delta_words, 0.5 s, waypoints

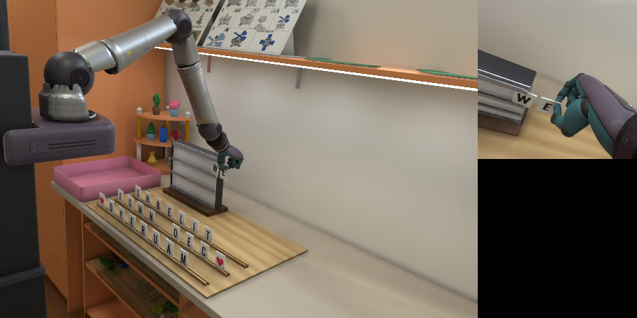R -4 482 1482, -7 96 26, 81 -10 58, 0, tips 17 38 106, 19 52 108, 7 45 63, -10 43 56, -22 42 51. Base. Camera 696, 2 28 96, 100 -8 0

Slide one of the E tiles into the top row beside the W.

R left 27 away 29 tipaway 1t502516490i503485489m500499500r500500500l501499501 B500499500
